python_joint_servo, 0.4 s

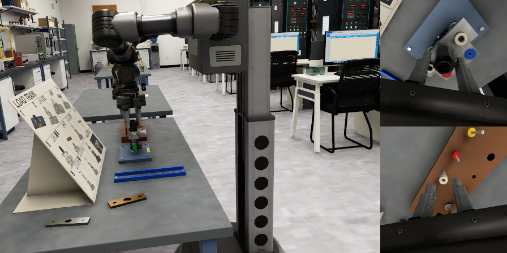R joints 91 48 -119 111 -63 -10 13, 446 -346 874, 0 0 -100, -69 -73 0, 30. L joints 90 -2 -113 106 -67 -7 -41, 400 6 894, 1 -1 -100, -85 -53 -1, 42. Torso joints 796. Base. Camera 351 1436 1242, -13 -96 -25, -99 14 -5
right.servo_j([1.581, 0.842, -2.082, 1.933, -1.092, -0.166, 0.234])
right.gripper.move(0.030)
left.servo_j([1.578, -0.040, -1.979, 1.849, -1.170, -0.117, -0.718])
left.gripper.move(0.042)
torso.move(0.796)
base.move(0.000, 0.000, 0.000)

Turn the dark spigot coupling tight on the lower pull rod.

right.servo_j([1.577, 0.841, -2.083, 1.929, -1.089, -0.169, 0.232])
left.servo_j([1.545, -0.032, -1.943, 1.838, -1.216, -0.138, 0.257])
torso.move(0.799)
